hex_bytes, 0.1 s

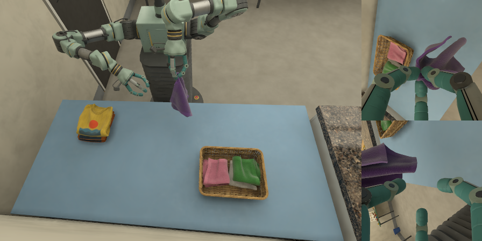R -252 800 654, 72 61 -32, -31 70 65, 50, tips 0 -33 146, 28 16 147, -29 17 147. L -64 634 591, -4 88 -47, -71 31 63, 4, tips 0 8 146, 7 -6 147, -10 -7 145. Base. Camera 1835, -6 87 49, 100 7 0

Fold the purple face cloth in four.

7EB7FC8158187F8816A5E80080080080080080080080080080A8077FE7FF7FB832BA7800800800800800800800800800800800800
